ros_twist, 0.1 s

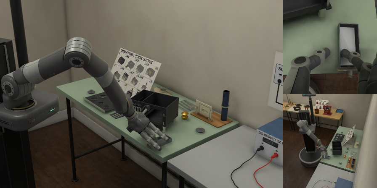R 531 409 25, 29 49 -83, 91 -41 7, 27, tips 0 -11 176, 30 121 160, 0 39 178, -30 122 160. Base. Camera 1370 -1131 1057, -46 79 -41, 87 50 0

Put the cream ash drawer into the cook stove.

twist: {linear: {x: 0.000, y: 0.000, z: 0.000}, angular: {x: 0.00, y: 0.00, z: 0.00}}
gripper: {position: 0.000}
thumb: {thumb_x: 0.000, thumb_y: 0.097, thumb_z: -0.055}
index: {index_x: 0.000, index_y: -0.031, index_z: 0.026}
middle: {middle_x: 0.000, middle_y: -0.154, middle_z: -0.067}
ring: {ring_x: 0.000, ring_y: -0.036, ring_z: 0.031}
cmd_vel: {linear: {x: 0.000, y: 0.000}, angular: {z: 0.00}}
